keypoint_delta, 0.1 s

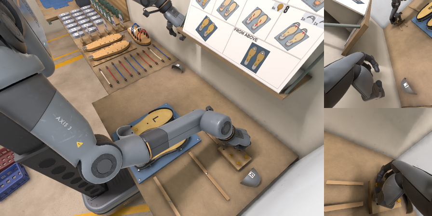R 243 657 303, 0 100 0, 100 0 6, 1, tips 17 33 107, 25 57 109, 6 44 71, -13 40 63. L 54 473 796, 15 98 15, -80 3 60, 12, tips 17 -26 107, 26 -66 109, 6 -44 75, -13 -40 66. Base. Camera 1529, -5 79 60, 100 6 0

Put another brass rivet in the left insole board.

R500490499505499501496499501t501502499i500497499m500500497r500500499 L500500500496500503503500497t500500500i500500500m500500500r500500500 B500500500
